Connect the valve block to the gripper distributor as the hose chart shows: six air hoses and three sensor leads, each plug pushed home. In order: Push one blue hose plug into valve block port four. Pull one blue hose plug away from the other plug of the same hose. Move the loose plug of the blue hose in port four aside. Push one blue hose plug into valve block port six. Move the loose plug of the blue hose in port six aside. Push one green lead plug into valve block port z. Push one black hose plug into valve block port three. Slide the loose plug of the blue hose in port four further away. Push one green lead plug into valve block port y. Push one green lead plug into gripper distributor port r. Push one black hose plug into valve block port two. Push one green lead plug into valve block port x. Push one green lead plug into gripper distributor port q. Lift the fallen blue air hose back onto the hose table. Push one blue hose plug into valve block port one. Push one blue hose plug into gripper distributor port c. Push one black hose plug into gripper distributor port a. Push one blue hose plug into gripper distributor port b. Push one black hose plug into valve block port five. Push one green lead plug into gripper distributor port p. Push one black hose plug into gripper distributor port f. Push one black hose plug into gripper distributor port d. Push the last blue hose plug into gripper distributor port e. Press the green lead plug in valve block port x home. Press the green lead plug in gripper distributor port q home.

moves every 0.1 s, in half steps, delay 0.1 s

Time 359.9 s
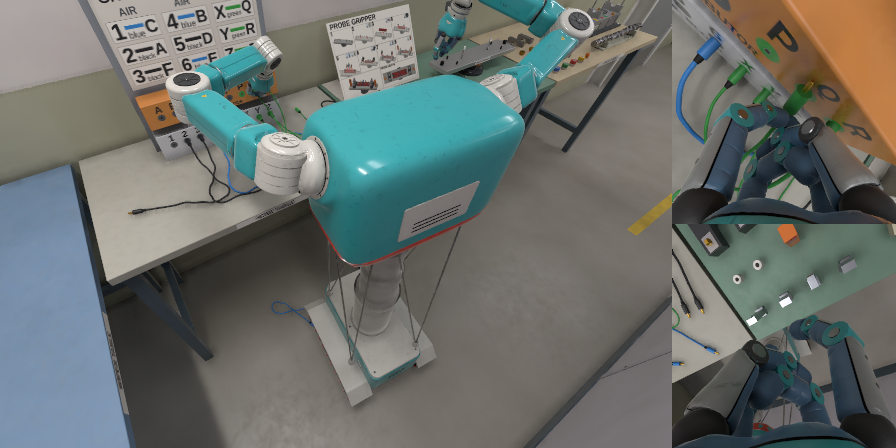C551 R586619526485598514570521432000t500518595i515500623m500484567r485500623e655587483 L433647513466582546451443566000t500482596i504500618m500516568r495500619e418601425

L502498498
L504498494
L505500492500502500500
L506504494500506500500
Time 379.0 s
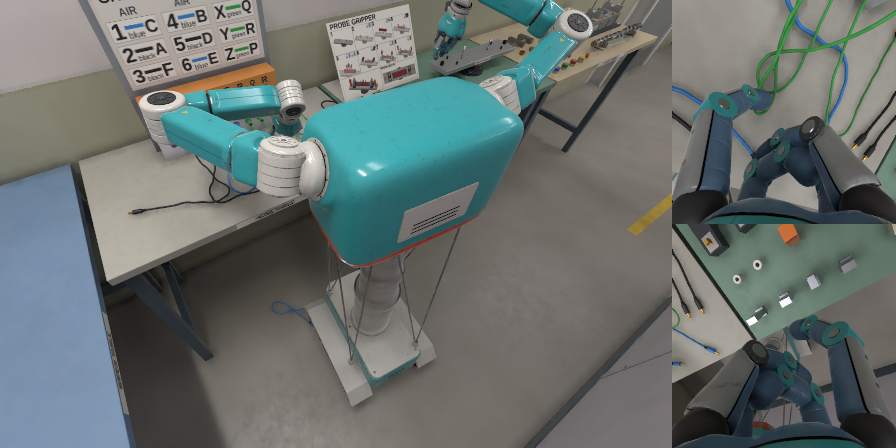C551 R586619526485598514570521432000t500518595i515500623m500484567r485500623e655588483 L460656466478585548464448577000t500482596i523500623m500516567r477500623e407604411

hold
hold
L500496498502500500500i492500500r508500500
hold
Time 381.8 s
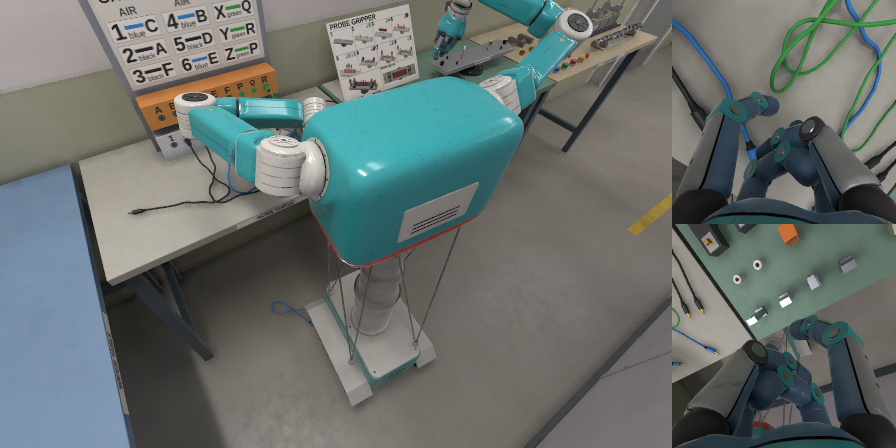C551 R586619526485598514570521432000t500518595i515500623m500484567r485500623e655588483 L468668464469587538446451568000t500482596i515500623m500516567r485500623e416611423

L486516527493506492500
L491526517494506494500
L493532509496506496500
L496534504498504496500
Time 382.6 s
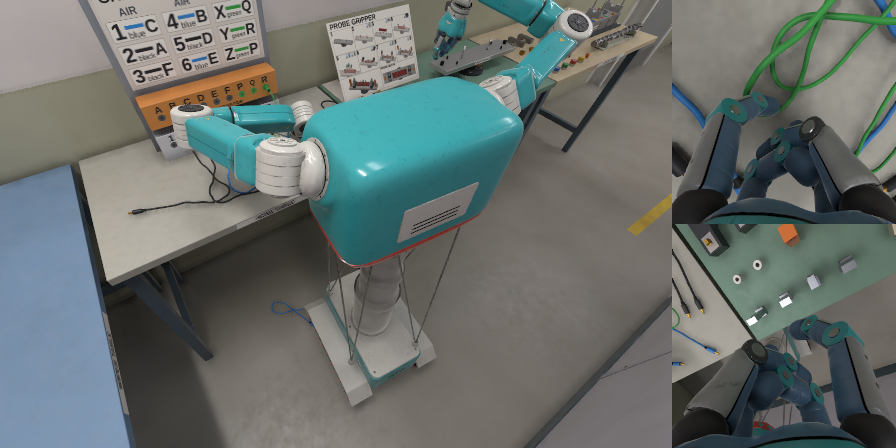C551 R586619526485598514570521432000t500518596i515500623m500484567r485500623e655588483 L465680470476591533447460575000t500482595i515500623m500516567r485500623e415617420

L500516500
L500506498
hold
hold
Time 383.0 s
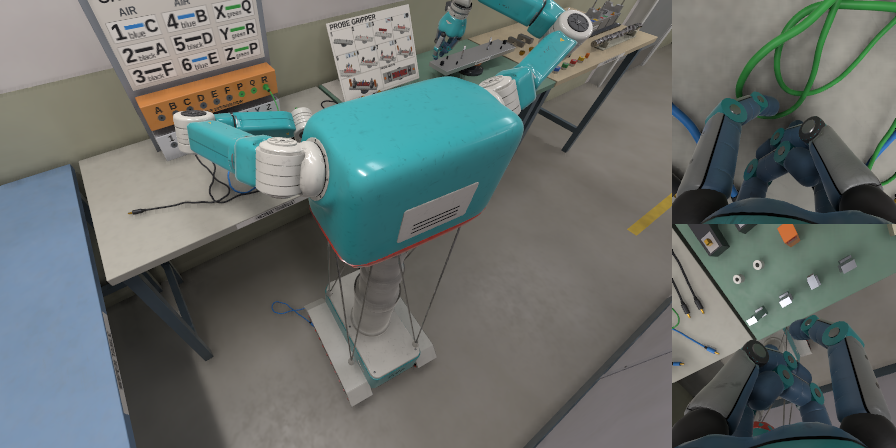C551 R586619526485598514570521432000t500518595i515500623m500484567r485500623e655588483 L464685470477591533448460575000t500482596i515500623m500516567r485500623e415620420

Li501500500
Li502500500
L500492500500498500500
L500486500500496498500
L500478500498492498500i500500499e500482506
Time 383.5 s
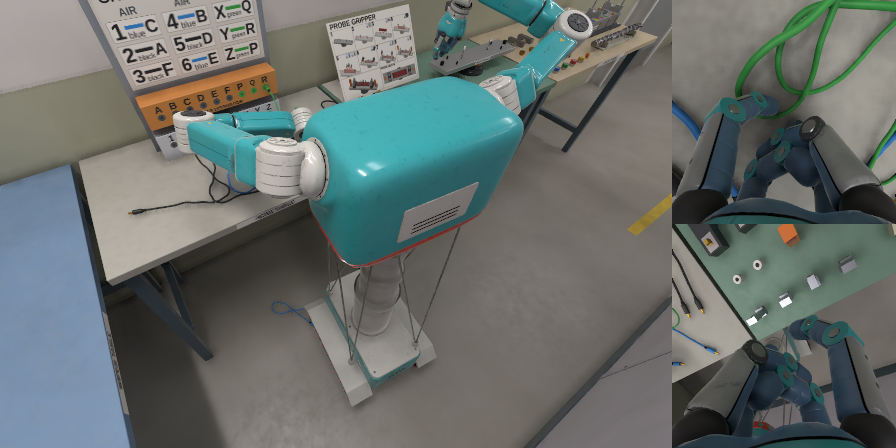C551 R586619526485598514570521432000t500518596i515500623m500484567r485500623e655588483 L464684470477592533447460575000t500482595i516500623m500516567r485500623e415620420

L498472502496490498500i499500500
L494470506496484496500
L489474511496476496500
L483482515496470496500
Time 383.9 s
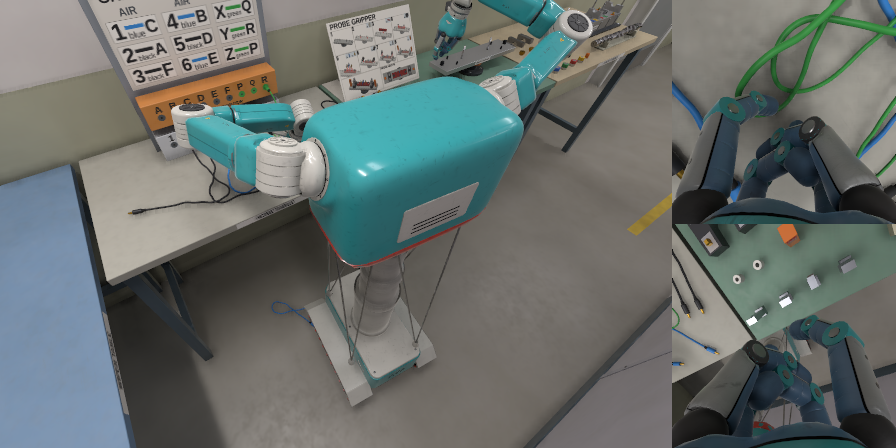C551 R586619526485598514570521432000t500518595i515500623m500484567r485500623e655588483 L463679471476593528438463570000t500482596i515500623m500516567r485500623e415616421

L479488518496468496500
L477492520496468494500
L477498520498470494500
L481508516498474496500
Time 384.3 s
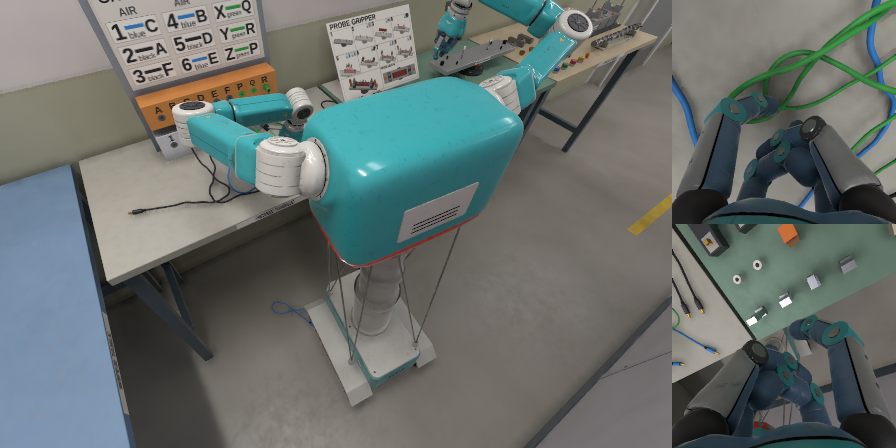C551 R586619526485598514570521432000t500518595i515500623m500484567r485500623e655588483 L459677475474595518422468554000t500482596i515500623m500516567r485500623e416616422

L485516511498482498500
L492522505500490500500
L498524500
L500518500
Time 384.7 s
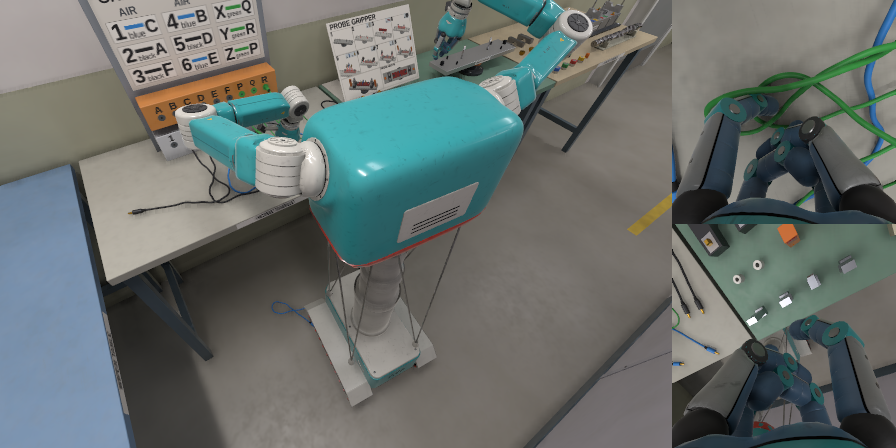C551 R586619526485598514570521432000t500518595i515500623m500484567r485500623e655588483 L456681477473595514416470545000t500482595i515500623m500516567r485500623e417619423

L500510500
L500504498
hold
hold
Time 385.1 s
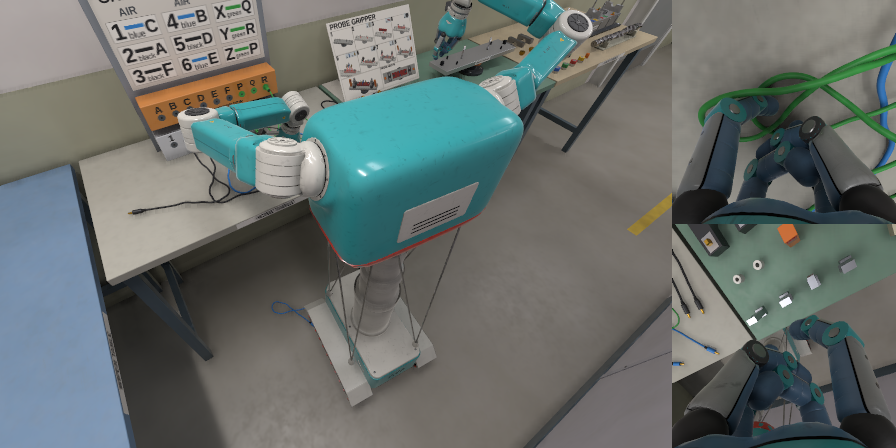C551 R586619526485598514570521432000t500518595i515500623m500484567r485500623e655588483 L456684477473595515416469545000t500482596i515500623m500516567r485500623e417620423

hold
Li488500495r513500494
Li485500492r515500492
Li486500492r514500492
Li487500491r513500492
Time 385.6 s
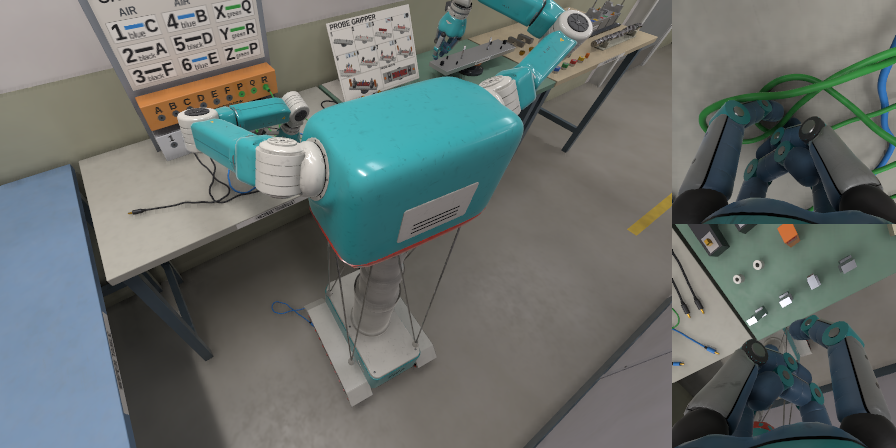C551 R586619526485598514570521432000t500518596i515500623m500484567r485500623e655588483 L456684477473595515416469545000t500482595i507500619m500516567r494500619e417620422

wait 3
Lr512500492
hold
hold
L500486498500502500500
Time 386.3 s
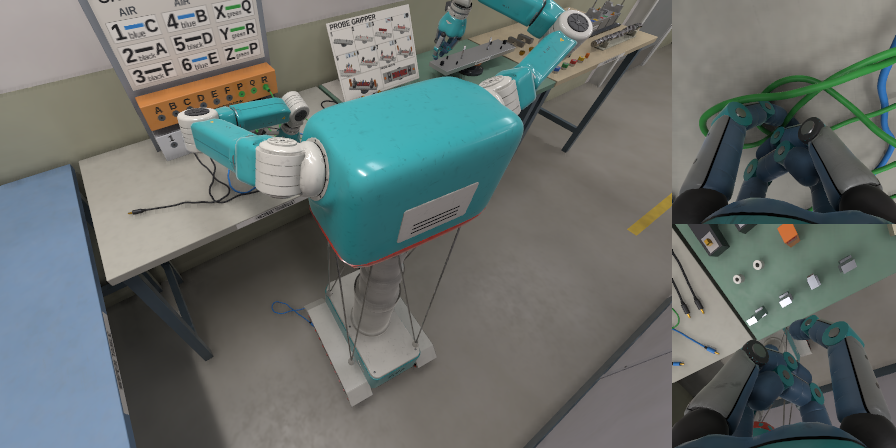C551 R586619526485598514570521432000t500518595i515500623m500484567r485500623e655588483 L456684477473595515416469545000t500482595i506500619m500516567r495500618e417620422

L500472500500504498500
L498456500498508496500
L494444500498512496500
L492436505498516498500
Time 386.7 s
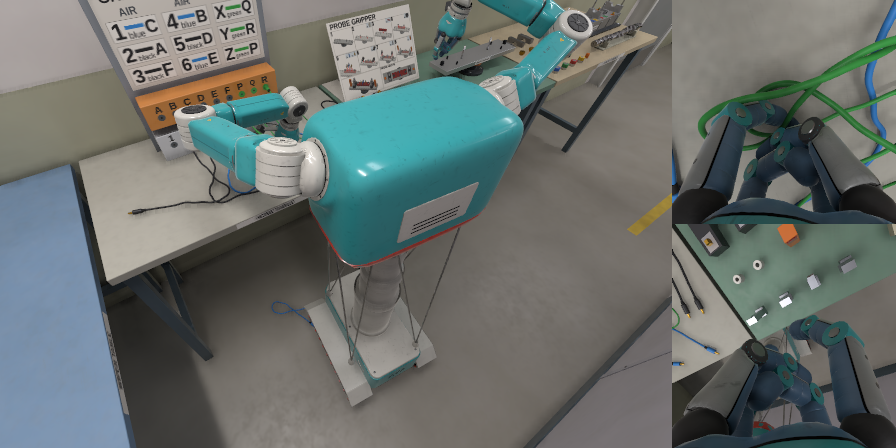C551 R586619526485598514570521432000t500518595i515500623m500484567r485500623e655588483 L455677477475596515418471549000t500482596i506500619m500516567r495500618e415616421

L490434507498518498500
L489434509498520498500
L485434511498522498500
L483436513498524498500
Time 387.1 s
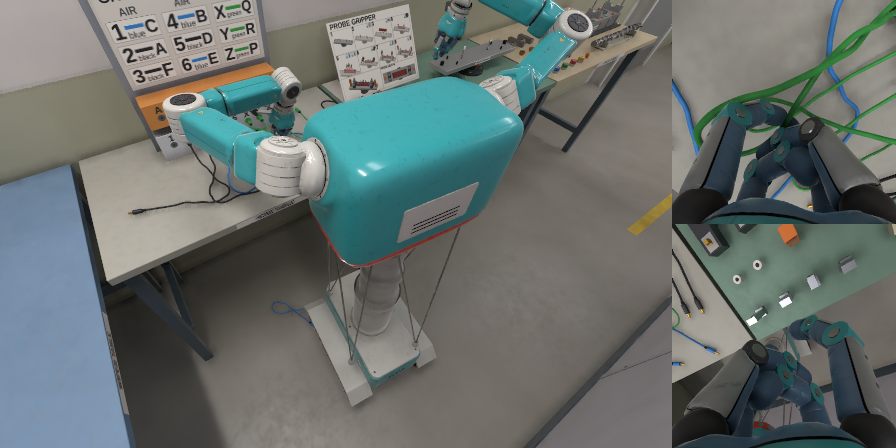C551 R586619526485598514570521432000t500518595i515500623m500484567r485500623e655588483 L453665479478596517424473559000t500482595i506500618m500516567r495500618e413609420

L483436513500524498500
L485436513500522500500
L485436513500522500500i488500493
L483436513500522500500
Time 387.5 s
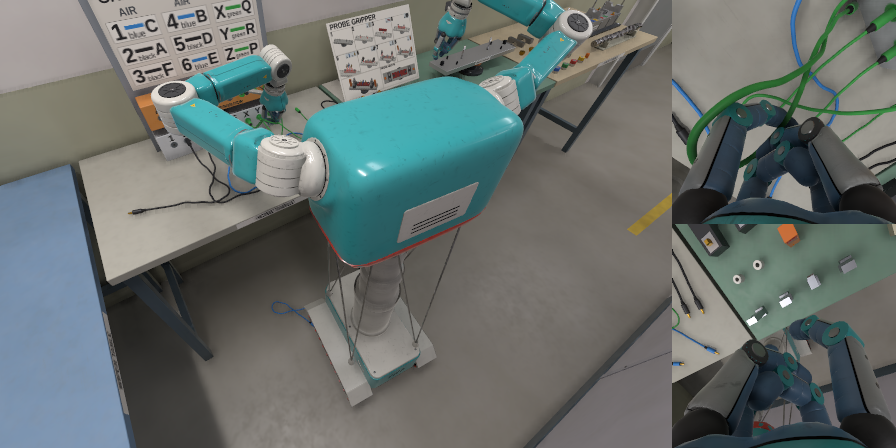C551 R586619526485598514570521432000t500518596i515500623m500484567r485500623e655588483 L450652482483597519435474572000t500482595i505500618m500516567r497500617e412602418

L483442511500520500500
L487454509500516500500e497470492
L492468505500510500500e500478496
L496482502
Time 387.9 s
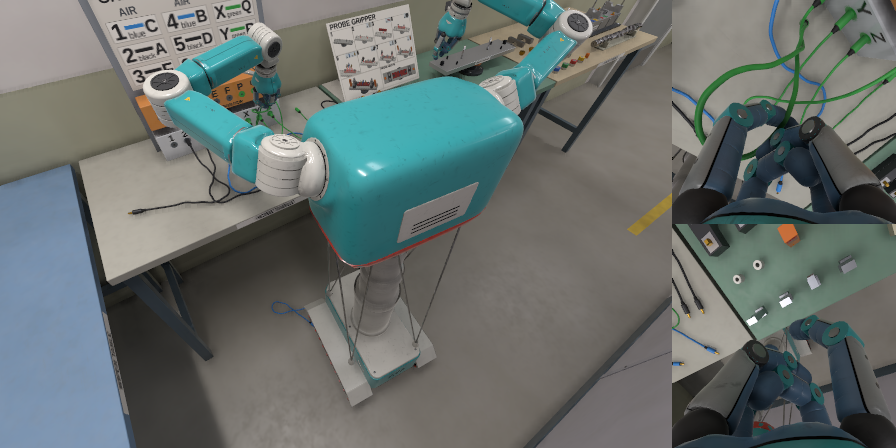C551 R586619526485598514570521432000t500518595i515500623m500484567r485500623e655588483 L446640485486597521447474581000t500482596i505500619m500516567r497500617e411595416

hold
hold
hold
hold
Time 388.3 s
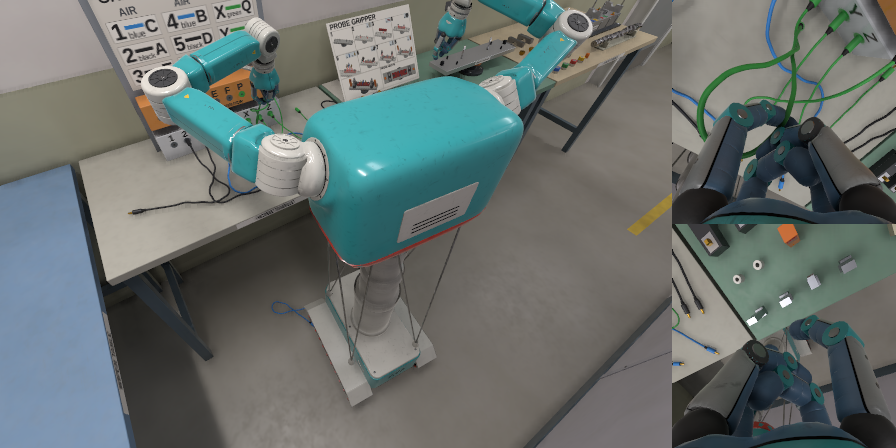C551 R586619526485598514570521432000t500518595i515500623m500484567r485500623e655588483 L446638485486597522448474582000t500482595i505500619m500516567r497500617e411594416

hold
hold
L500486496
L498474494
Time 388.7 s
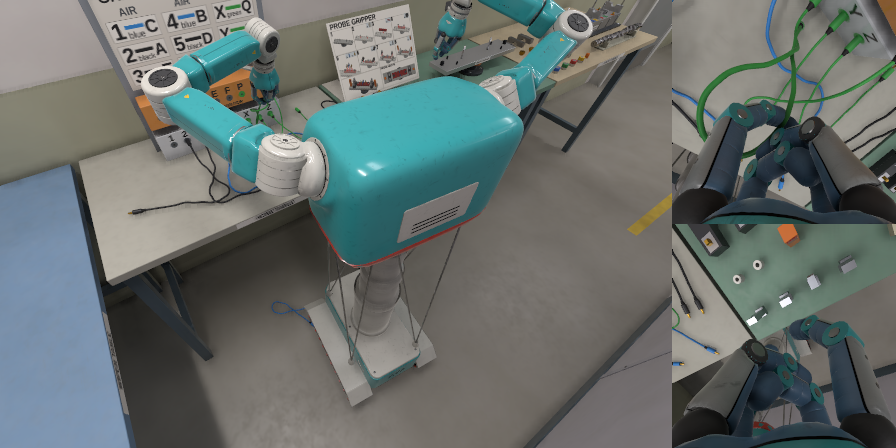C551 R586619526485598514570521432000t500518595i515500623m500484567r485500623e655588483 L446638485486597522448474582000t500482596i505500619m500516567r497500617e411594416

L494456494
L491444493500502500500
L489440485
L488444475
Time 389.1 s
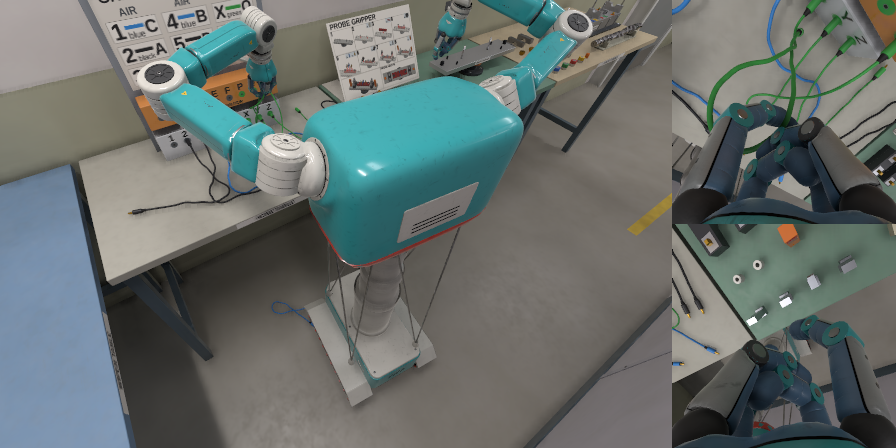C551 R586619526485598514570521432000t500518595i515500623m500484567r485500623e655588483 L444630484486597522449474582000t500482595i505500619m500516567r497500617e411590415

L485454463
L484464451
L484476443
L486486451
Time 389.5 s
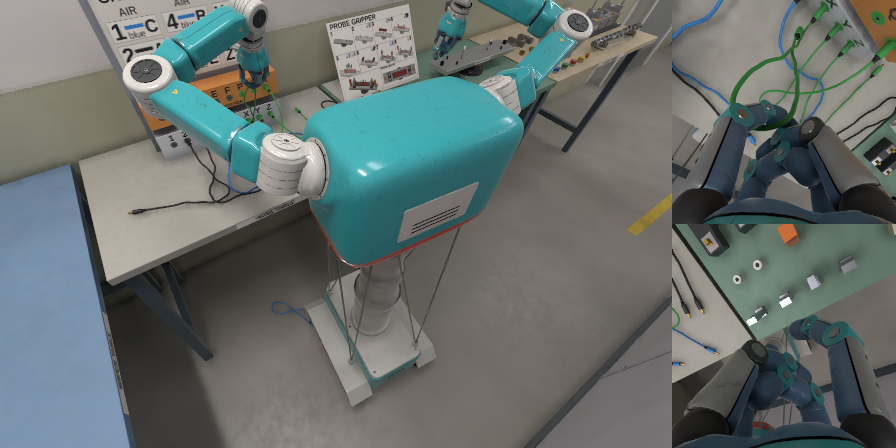C551 R586619526485598514570521432000t500518596i515500623m500484567r485500623e655588483 L441620475486597522449474582000t500482596i505500619m500516567r497500617e406585406

hold
hold
L502496500
hold
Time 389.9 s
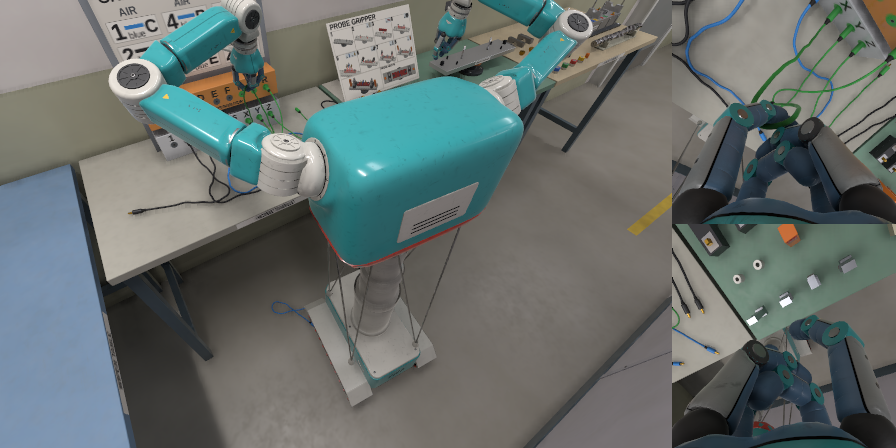C551 R586620526485598514570521432000t500518595i515500623m500484567r485500623e655588483 L439619471486597522449474582000t500482595i505500619m500516567r497500617e405585403

hold
L491494467
L483492437
L480496429
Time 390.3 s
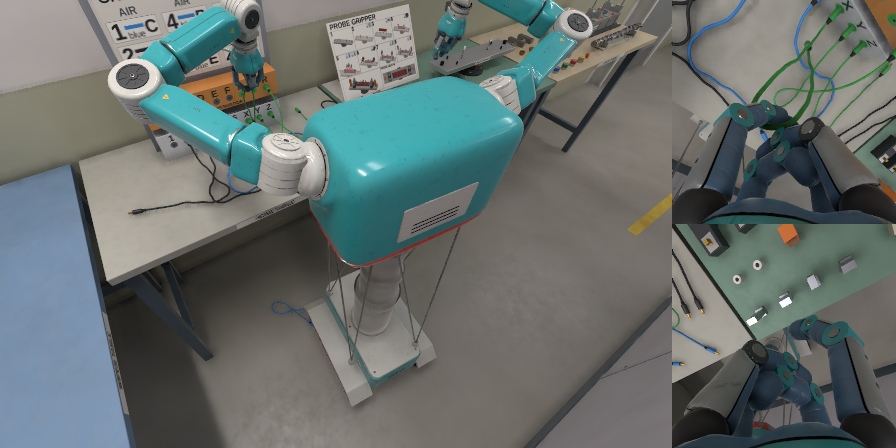C551 R586620526485598514570521432000t500518595i515500623m500484567r485500623e655588483 L438619466486597522449474582000t500482596i505500619m500516567r497500617e403585397

L483502441
L491504457
L494500470
L498496480
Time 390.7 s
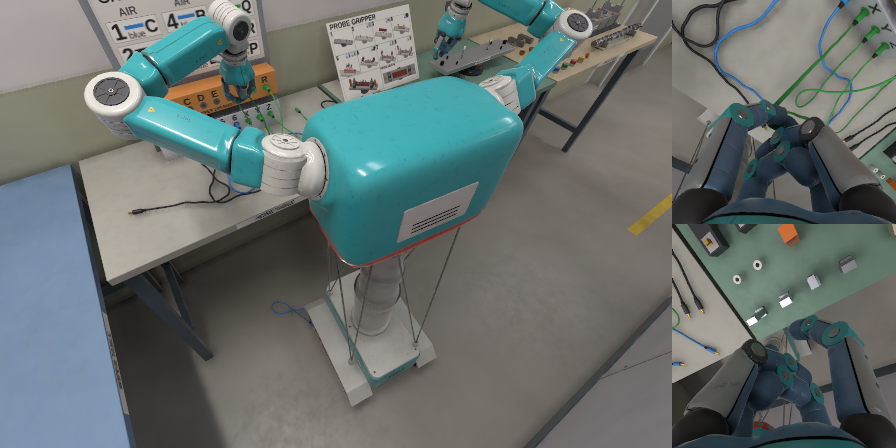C551 R586620526485598514570521432000t500518595i515500623m500484567r485500623e655588483 L435620456486597522449474582000t500482595i506500620m500516567r497500617e400585388

hold
hold
hold
hold
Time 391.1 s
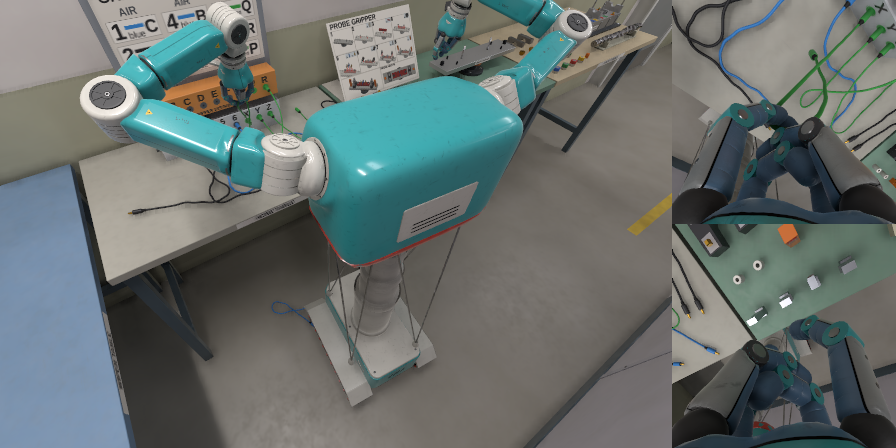C551 R586620526485598514570521432000t500518595i515500623m500484567r485500623e655588483 L435621454486597522449474582000t500482596i506500620m500516567r497500617e399585387

hold
L502492496
hold
hold
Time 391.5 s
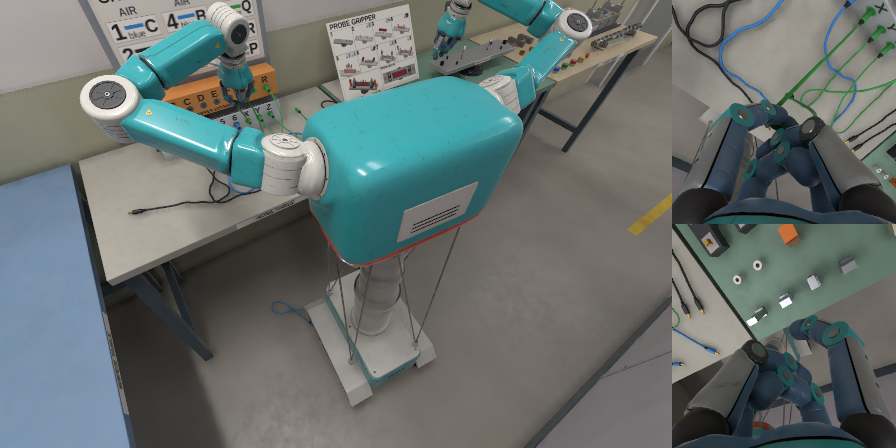C551 R586620526485598514570521432000t500518596i515500623m500484567r485500623e655588483 L434621454486597522449474582000t500482596i506500620m500516567r497500617e399585387

hold
hold
hold
hold
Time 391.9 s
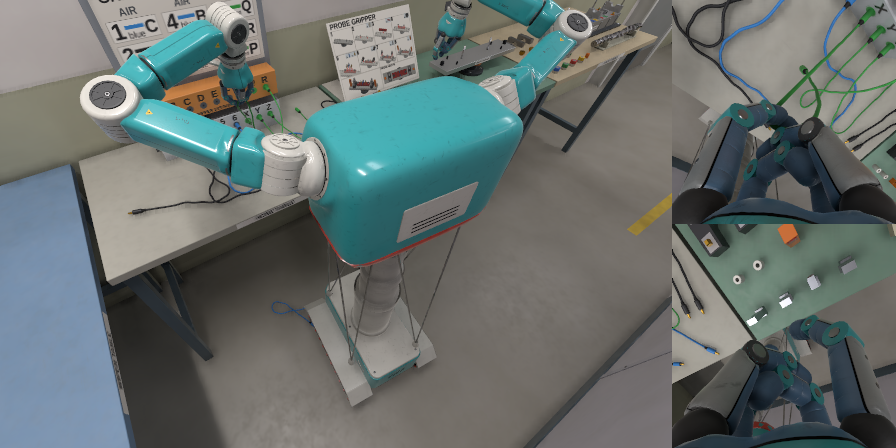C551 R586620526485598514570521432000t500518595i515500623m500484567r485500623e655588483 L434621454486597522449474582000t500482596i505500620m500516567r497500617e399585387

hold
hold
hold
hold
